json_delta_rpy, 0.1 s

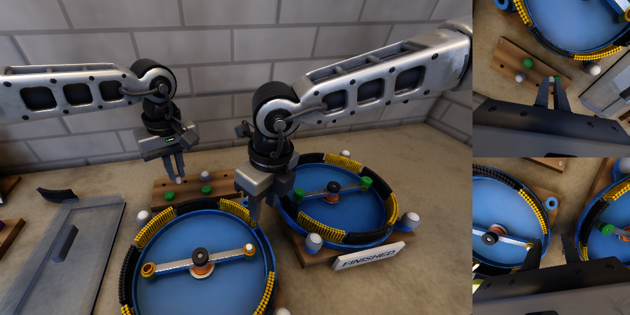R 359 -120 118, 0 0 -100, 51 -86 0, 38. L 486 49 127, 1 0 -100, -35 94 0, 11. Base. Camera 124 -18 446, 76 -16 -63, -20 -98 0

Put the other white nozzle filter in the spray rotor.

{"left": {"position": {"x": -28.2, "y": 8.2, "z": 1.0}, "rotation": {"roll": 0.1, "pitch": 0.1, "yaw": 8.6}, "grip": 0.07}}
